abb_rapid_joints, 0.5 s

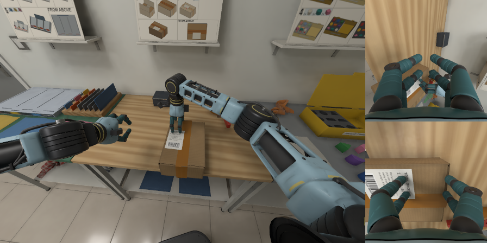R joints 80 18 -73 64 76 -98 65, 578 -107 120, 0 0 -100, 93 -37 0, 73, tips 18 -46 131, 19 44 131, -19 44 132, -19 -44 131. L joints 112 58 -111 132 48 -54 -108, 518 119 219, 74 -27 -61, 58 -21 79, 14, tips 19 15 131, 19 -15 131, -19 -15 131, -19 15 131. Torso joints 677. Base. Head -14 43. Camera 135 -20 562, 71 -18 -68, -25 -97 0
T_ROB_R: MoveAbsJ [80.3,18.0,-73.3,63.7,75.5,-97.9,65.0], vmax, fine, tool0;
T_ROB_R: g_MoveTo 73.2;
T_ROB_R: Set_thumb [18.5,-45.8,131.4];
T_ROB_R: Set_index [18.6,43.6,131.5];
T_ROB_R: Set_middle [-18.6,43.8,131.7];
T_ROB_R: Set_ring [-18.6,-43.9,131.4];
T_ROB_L: MoveAbsJ [112.1,58.3,-110.6,132.4,48.0,-54.2,-108.2], vmax, fine, tool0;
T_ROB_L: g_MoveTo 13.9;
T_ROB_L: Set_thumb [18.6,15.0,130.7];
T_ROB_L: Set_index [18.6,-15.1,130.9];
T_ROB_L: Set_middle [-18.6,-15.0,131.1];
T_ROB_L: Set_ring [-18.6,14.8,131.3];
Set_torso [676.5];
Set_base [0.0,0.0,0.0];
Set_head [-14.3,42.9];

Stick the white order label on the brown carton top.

T_ROB_R: MoveAbsJ [79.9,20.2,-72.7,71.1,75.7,-99.8,69.8], vmax, fine, tool0;
T_ROB_R: g_MoveTo 83.6;
T_ROB_R: Set_thumb [18.5,-50.3,131.3];
T_ROB_R: Set_index [18.6,48.7,131.4];
T_ROB_R: Set_middle [-18.6,49.9,131.6];
T_ROB_R: Set_ring [-18.6,-49.6,131.3];
T_ROB_L: MoveAbsJ [112.1,58.3,-110.6,132.5,47.9,-54.3,-108.2], vmax, fine, tool0;
T_ROB_L: g_MoveTo 14.1;
T_ROB_L: Set_thumb [18.6,15.8,130.7];
T_ROB_L: Set_index [18.6,-14.7,131.1];
T_ROB_L: Set_middle [-18.6,-14.8,131.1];
T_ROB_L: Set_ring [-18.6,14.7,131.3];
Set_base [0.1,0.0,0.0];
